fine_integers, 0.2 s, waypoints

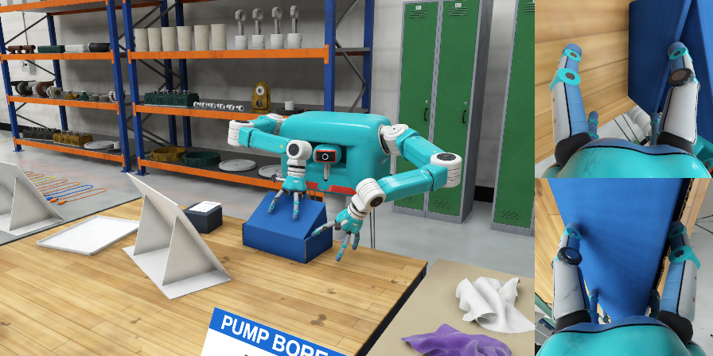R 473 48 914, 24 -2 -97, -61 77 -17, 126, tips 0 -72 124, 74 0 123, 0 74 123, -72 0 123. L 499 223 857, -6 -54 -84, 63 -67 39, 126, tips 0 75 122, 73 0 123, 0 -73 123, -75 0 122. Base. Camera 1796 788 1454, -82 -51 -26, -53 85 -2
47262,4770,91422,-9779,27419,-1463,12610,0,-7199,12374,7373,0,12255,0,7363,12268,-7212,0,12336,49923,22257,85728,24566,8530,-3289,12610,0,7488,12212,7307,0,12312,0,-7299,12304,-7485,0,12212,0,0,0

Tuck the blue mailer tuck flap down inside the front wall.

47685,4728,90658,-9867,27693,-1153,12610,0,-7184,12312,7271,0,12329,0,7273,12302,-7318,0,12334,49862,22046,84971,24779,8721,-3305,12610,0,7088,12362,7298,0,12318,0,-7290,12311,-7181,0,12314,-3,2,-1
